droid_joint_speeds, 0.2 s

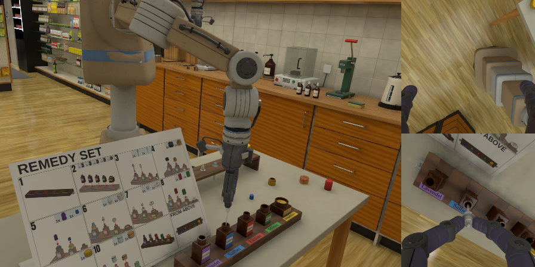R joints 92 86 -117 75 -65 7 20, 240 -645 154, 0 0 -100, 49 87 0, 7, tips 0 -12 145, 0 12 146. L joints -26 146 34 115 -59 40 -113, 344 322 418, 0 0 -100, 0 -100 0, 126, tips 0 75 146, 0 -74 147. Torso joints 687. Base. Camera 0 -1280 547, 23 92 -33, 97 -22 6

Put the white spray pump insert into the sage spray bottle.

[-0.27, -0.11, -0.11, -0.09, 0.36, 0.11, 0.08, 1.00, 0.000, 0.000, 0.000, 0.000, 0.000, 0.000, 0.00, 0.00, 0.00, 0.00, 0.00, 0.00, 0.00, 0.00, 0.000, 0.000, 0.000, 0.000, 0.000, 0.000, 0.000, 0.000, 0.000, 0.00]
